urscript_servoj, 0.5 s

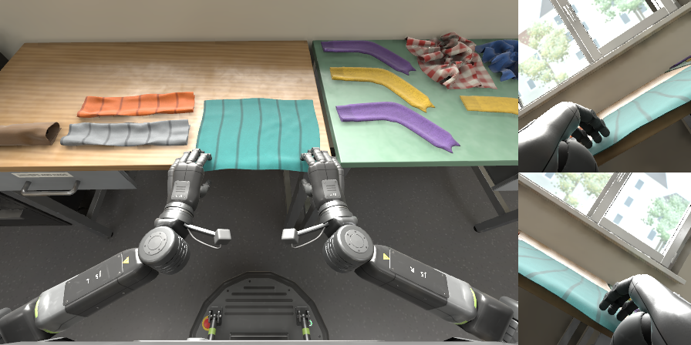R joints 13 42 -56 130 -49 -60 84, 429 -117 772, 68 15 -71, 72 0 69, 48, tips 15 16 124, 21 77 125, 4 80 125, -12 78 122, -27 79 109. L joints 9 42 -51 131 -49 -58 83, 427 131 772, 69 -13 -71, -72 -1 -69, 48, tips 15 -16 124, 21 -79 126, 4 -78 126, -12 -77 122, -28 -79 109. Torso joints 203. Base. Head 0 52. Camera 130 0 1271, 51 0 -86, 0 -100 0
servoj([0.2343, 0.7356, -0.9698, 2.2774, -0.8484, -1.0414, 1.4642]) # right
rq_move(128) # right
set_thumb([0.015, 0.016, 0.124]) # right
set_index([0.021, 0.077, 0.125]) # right
set_middle([0.004, 0.080, 0.125]) # right
set_ring([-0.012, 0.078, 0.122]) # right
set_little([-0.027, 0.079, 0.109]) # right
servoj([0.1608, 0.7402, -0.8903, 2.2900, -0.8581, -1.0102, 1.4502]) # left
rq_move(128) # left
set_thumb([0.015, -0.016, 0.124]) # left
set_index([0.021, -0.079, 0.126]) # left
set_middle([0.004, -0.078, 0.126]) # left
set_ring([-0.012, -0.077, 0.122]) # left
set_little([-0.028, -0.079, 0.109]) # left
set_torso([0.203])
set_base([0.000, 0.000, 0.0000])
set_head([0.0000, 0.9065])

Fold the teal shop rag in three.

servoj([0.1711, 0.7046, -0.9682, 2.1535, -1.2196, -0.9589, 1.6920]) # right
rq_move(163) # right
set_thumb([0.015, 0.022, 0.124]) # right
set_index([0.021, 0.071, 0.125]) # right
set_middle([0.004, 0.072, 0.125]) # right
set_ring([-0.012, 0.072, 0.122]) # right
set_little([-0.027, 0.074, 0.109]) # right
servoj([0.0969, 0.7041, -0.8810, 2.1670, -1.2371, -0.9198, 1.6920]) # left
rq_move(165) # left
set_thumb([0.015, -0.023, 0.124]) # left
set_index([0.021, -0.072, 0.125]) # left
set_middle([0.004, -0.071, 0.125]) # left
set_ring([-0.012, -0.072, 0.122]) # left
set_little([-0.028, -0.074, 0.109]) # left
set_base([0.000, 0.000, -0.0001])
set_head([-0.0022, 0.9062])
